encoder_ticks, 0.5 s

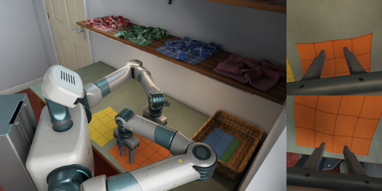R joints 95 -2 -88 133 -85 89 -80, 288 68 828, 1 0 -100, 58 -82 1, 55. L joints 95 44 -90 131 94 -91 122, 454 179 829, 0 0 -100, 58 -82 0, 55. Torso joints 542. Base. Camera 208 -545 1647, 20 79 -58, 98 -21 4
3129,2030,1051,3563,1077,3056,1133,55,3124,2545,1029,3538,3123,1015,3441,55,542,0,0,2048

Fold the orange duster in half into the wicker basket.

3115,2030,1023,3566,1049,3045,1135,55,3103,2545,1017,3541,3095,1026,3444,55,543,0,0,2048
